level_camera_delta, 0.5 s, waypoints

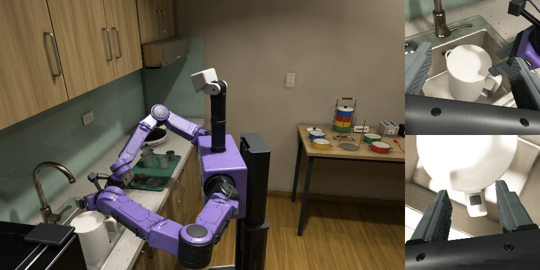R -470 793 1023, -43 88 -18, -39 0 92, 55. L -440 623 868, -63 40 66, 74 6 67, 94. Base. Camera 1705, -1 39 92, 100 2 0

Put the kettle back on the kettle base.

R510588503512500472500 L500500500 B500500500
